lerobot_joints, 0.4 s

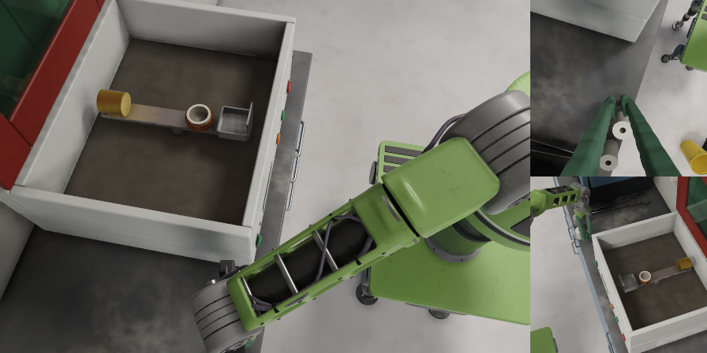R joints 54 70 51 0 59 102, 519 -610 62, 1 0 -100, -40 92 0, 10. Torso joints 153. Camera 576 -552 939, -43 -7 -90, -18 98 1
{"j1.pos": 53.7, "j2.pos": 70.1, "j3.pos": 50.6, "j4.pos": 0.3, "j5.pos": 59.1, "j6.pos": 102.5, "grip.pos": 7, "t1.pos": 153.4}

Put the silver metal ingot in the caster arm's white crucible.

{"j1.pos": 55.6, "j2.pos": 62.2, "j3.pos": 53.0, "j4.pos": 0.3, "j5.pos": 65.0, "j6.pos": 100.6, "grip.pos": 0, "t1.pos": 153.4}
